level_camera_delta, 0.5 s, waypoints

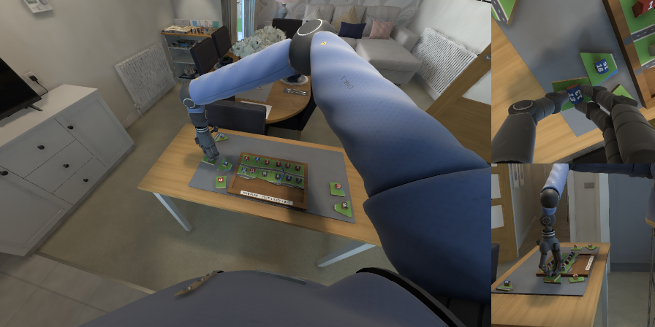R -199 671 606, 1 100 -1, 69 -2 -73, 13, tips 0 -18 176, 15 21 178, -15 13 177. Base. Camera 762, 0 77 63, 100 0 0

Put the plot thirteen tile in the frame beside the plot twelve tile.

R585494435491580497487t500501501i500495499m500501500 B500500500
